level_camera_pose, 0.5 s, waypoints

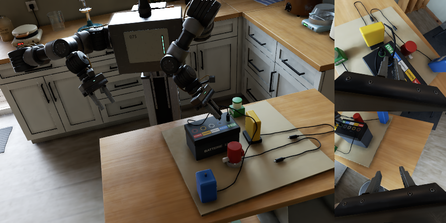R -339 695 1046, 48 78 -41, -64 0 -76, 50. L 121 767 995, 59 74 -33, -49 0 -87, 13. Base. Camera 939, -7 59 80, 99 12 0
R415674512548578459436500424050 L530692499559574467451500413013 B500500500

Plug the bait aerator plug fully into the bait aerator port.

R415674511 L530695499558574467451500413000
